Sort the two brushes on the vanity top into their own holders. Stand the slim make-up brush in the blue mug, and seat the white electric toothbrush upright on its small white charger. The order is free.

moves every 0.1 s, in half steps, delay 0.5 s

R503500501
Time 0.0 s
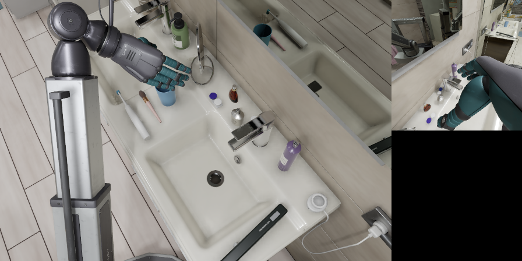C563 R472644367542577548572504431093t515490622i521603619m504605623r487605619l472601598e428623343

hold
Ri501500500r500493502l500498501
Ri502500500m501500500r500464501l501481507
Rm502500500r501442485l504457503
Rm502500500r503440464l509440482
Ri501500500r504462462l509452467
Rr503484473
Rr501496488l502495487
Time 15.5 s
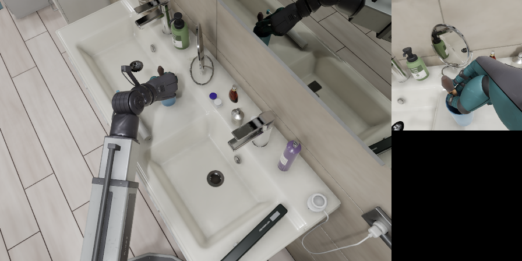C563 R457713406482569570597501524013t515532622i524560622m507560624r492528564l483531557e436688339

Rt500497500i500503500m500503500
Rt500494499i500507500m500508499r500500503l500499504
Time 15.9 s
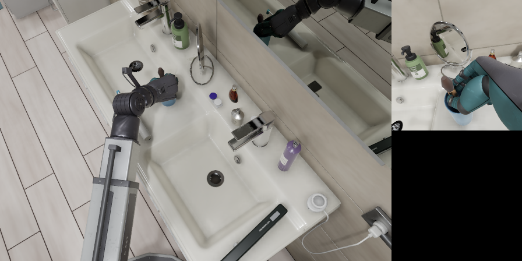C563 R457714406482569570597501524016t515530622i524561623m507561624r492528565l483531557e436689339

Rm500501500r499503506l500500505
Rr500502505l500500506
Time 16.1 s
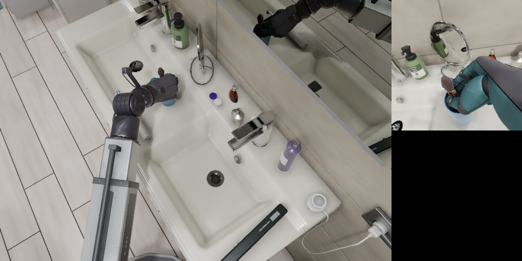C563 R457714406482569570597501524017t515530622i524561623m507561624r492528565l483531557e436689339

Rr500501503l500500505
Rr500501503
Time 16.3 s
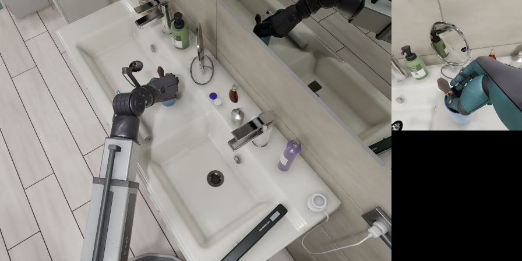C563 R457714406482569570597501524022t515527622i524564623m507565624r492528566l483531558e436689339

Rr500500502l500501502
R502500499t500498500i500502500m500502500r500500502l500501502
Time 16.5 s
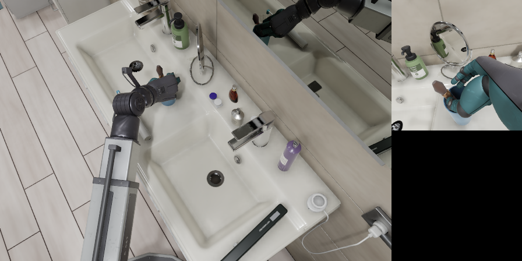C563 R457714406482569570597501524028t515526622i524568623m507569623r492529570l483531562e436689339

R504492494t500496500i500504500m500504500
R506482487t500498500i500502500m500501500l500501502
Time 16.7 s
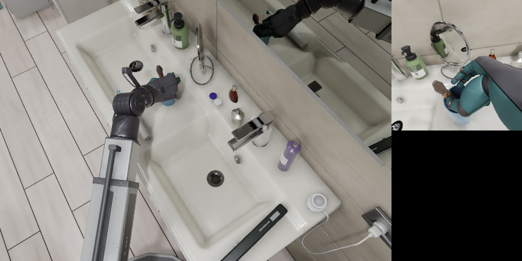C563 R457714406482569570597501524028t515526622i524568623m507569623r491531574l482531565e436689339

R505466474497500499500t500496500i500504500m500503500
R504456466495498498500t500499500i500501500m500501500
R489462466485496493500t500496500i500504500m500505500
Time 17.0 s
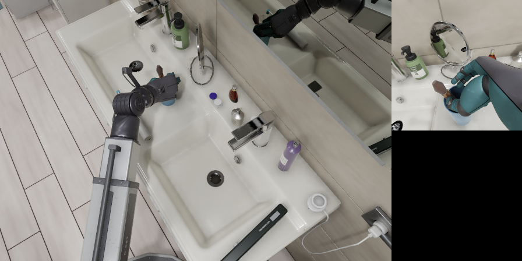C563 R457714406482569570597501524028t515526622i524568623m507569623r491531577l482531568e436689339

R472474472473494487500t500493500i500507500m500507500
R459490482468494484500
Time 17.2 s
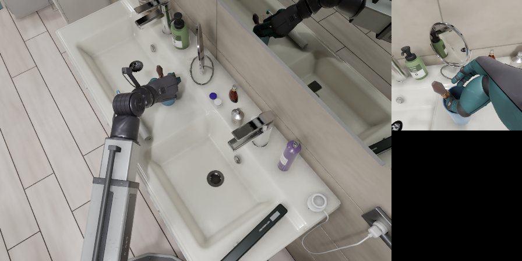C563 R457713405482569570597501524033t515524622i524571623m507572623r491531578l482531569e437689338

R455502487466492483500
R454506492466492483500
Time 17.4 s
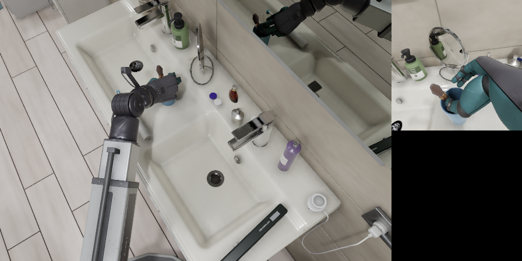C563 R458709402482570569597501524035t515523622i524573623m507572623r491531578l482532570e437686336

R455506494466492483500
R455508494466492483500
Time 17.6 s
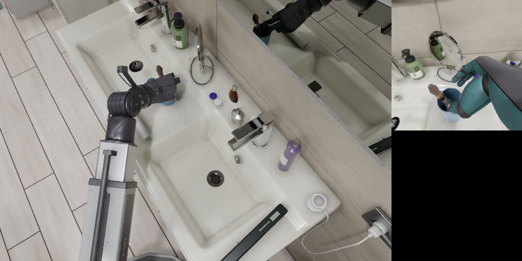C563 R456706398483575564597499526039t514521622i524574623m507575623r491531578l482532570e436681333

R454508492464492484500
R454510492464492484500
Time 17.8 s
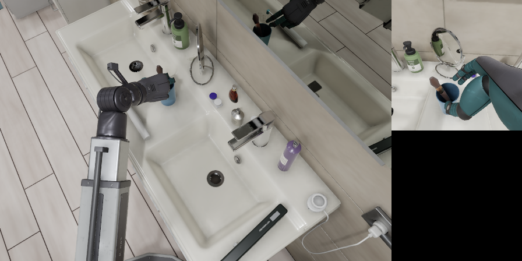C563 R452706396487583555596497528048t514516622i524579623m507579623r491531578l482532570e432677335

R457512493466494485500
R457516495466494485500
